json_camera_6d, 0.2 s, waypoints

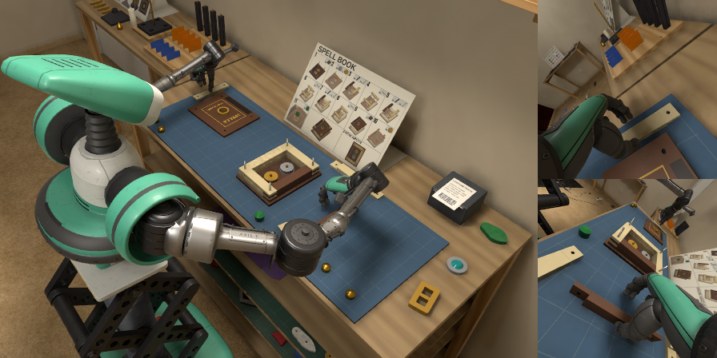R 190 86 1410, 0 72 70, -63 -54 55, 52, tips 15 13 124, 23 80 126, 6 81 126, -10 40 66, -22 39 60. L -241 -360 1851, 1 72 70, 64 54 -56, 36, tips 15 -21 124, 24 -72 125, 7 -72 126, -10 -40 66, -21 -39 59. Base. Camera 1081, 0 -72 -70
{"right": {"position": [0.190, 0.086, 1.410], "rotation": [-0.775, 0.440, -0.453, -0.632, -0.542, 0.554], "gripper": 0.052, "thumb": [0.015, 0.013, 0.124], "index": [0.023, 0.080, 0.126], "middle": [0.006, 0.081, 0.126], "ring": [-0.010, 0.040, 0.066], "little": [-0.022, 0.039, 0.060]}, "left": {"position": [-0.241, -0.360, 1.851], "rotation": [0.772, -0.447, 0.452, 0.635, 0.535, -0.557], "gripper": 0.036, "thumb": [0.015, -0.021, 0.124], "index": [0.024, -0.072, 0.125], "middle": [0.007, -0.072, 0.126], "ring": [-0.010, -0.040, 0.066], "little": [-0.021, -0.039, 0.059]}, "base": [0.000, 0.000, 0.000]}

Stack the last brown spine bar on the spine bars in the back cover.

{"right": {"position": [0.188, 0.082, 1.412], "rotation": [-0.770, 0.446, -0.456, -0.638, -0.530, 0.559], "gripper": 0.052, "thumb": [0.015, 0.013, 0.124], "index": [0.023, 0.080, 0.126], "middle": [0.006, 0.080, 0.126], "ring": [-0.010, 0.040, 0.065], "little": [-0.021, 0.039, 0.060]}, "left": {"position": [-0.241, -0.360, 1.851], "rotation": [0.772, -0.447, 0.452, 0.635, 0.535, -0.557], "gripper": 0.036, "thumb": [0.015, -0.021, 0.124], "index": [0.024, -0.073, 0.125], "middle": [0.007, -0.072, 0.126], "ring": [-0.010, -0.040, 0.066], "little": [-0.022, -0.039, 0.059]}, "base": [0.000, 0.000, -0.001]}
